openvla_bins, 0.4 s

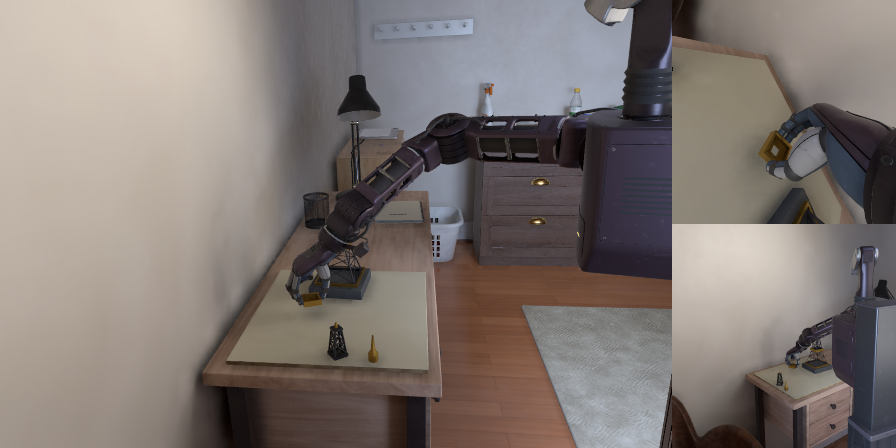R -52 149 1057, 2 90 44, -97 13 -22, 32, tips 13 16 104, 20 61 105, 5 61 105, -8 34 51, -18 33 46. Base. Camera 529, -5 -95 -32

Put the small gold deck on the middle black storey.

132 63 121 130 155 138 54 128 128 128 128 128 128 128 128 128 128 128 127 128 129 127 128 128 128
